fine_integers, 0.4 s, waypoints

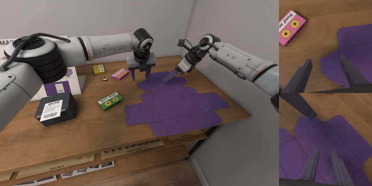R 685 -99 54, 25 47 -85, 89 -46 1, 30. L 675 56 60, 42 7 -91, 30 -95 7, 70. Base. Head 6 43. Camera 153 8 420, 73 7 -68, 10 -99 0
68481,-9873,5406,-23703,-14408,-6889,2988,67491,5623,6000,-30273,-4923,-6798,6980,0,0,0,1006,7491

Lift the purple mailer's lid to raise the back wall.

68505,-9868,2770,-23710,-14408,-6887,2988,68039,4831,3175,-30294,-4935,-6928,6980,-2,2,0,1013,7487
